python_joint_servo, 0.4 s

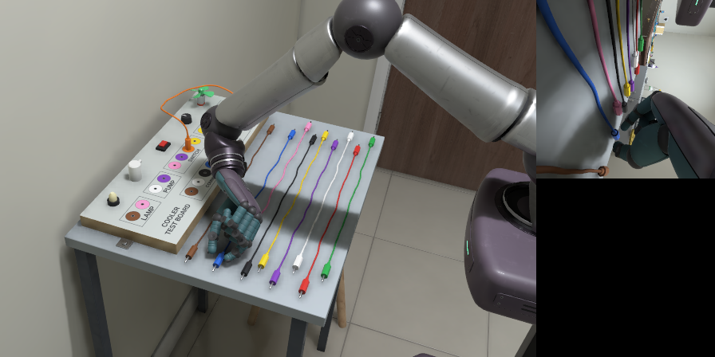R joints 0 67 -6 71 52 94 145, 542 147 840, 17 81 -56, -98 21 1, 9, tips 15 30 124, 16 64 125, 6 43 74, -10 41 66, -21 39 60. Torso joints 671. Base. Camera 288 787 1534, 22 -76 -61, -94 -32 7
arm.servo_j([0.003, 1.163, -0.105, 1.233, 0.916, 1.633, 2.533])
arm.gripper.move(0.009)
arm.move_thumb(0.015, 0.030, 0.124)
arm.move_index(0.016, 0.064, 0.125)
arm.move_middle(0.006, 0.043, 0.074)
arm.move_ring(-0.010, 0.041, 0.066)
arm.move_little(-0.021, 0.039, 0.060)
torso.move(0.671)
base.move(0.000, 0.000, 0.000)

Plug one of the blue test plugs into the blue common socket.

arm.servo_j([0.004, 1.189, -0.103, 1.220, 0.917, 1.622, 2.523])
arm.move_thumb(0.015, 0.030, 0.125)
arm.move_index(0.015, 0.064, 0.125)
arm.move_middle(0.006, 0.044, 0.074)
